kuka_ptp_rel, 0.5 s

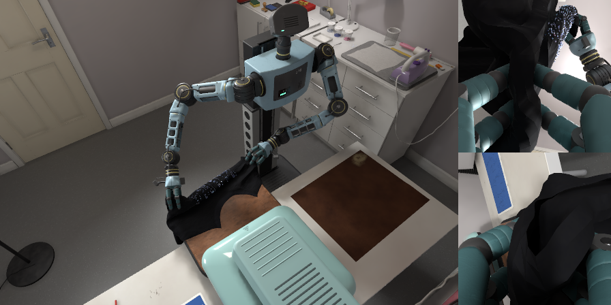R joints 94 134 -126 89 -1 14 -101, 230 -730 869, 76 -38 -53, -47 24 -85, 1, tips 18 -5 132, 19 12 132, -19 10 132, -19 -6 132. L joints 53 -7 -122 90 -55 -29 -67, 187 -298 840, 5 -98 -20, 1 -20 98, 0, tips 18 0 128, 19 -16 129, -19 -18 130, -19 0 128. Torso joints 695. Camera 995 -825 1991, -59 31 -74, 53 85 -7

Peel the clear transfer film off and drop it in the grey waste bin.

R: PTP_REL {A1 0.14, A2 -0.14, A3 -0.10, A4 -0.28, A5 0.03, A6 0.12, A7 -0.02}
R: GRIP(0.0)
L: PTP_REL {A1 -0.05, A2 -0.05, A3 -0.06, A4 -0.10, A5 -0.13, A6 -0.02, A7 0.13}
L: GRIP(0.0)
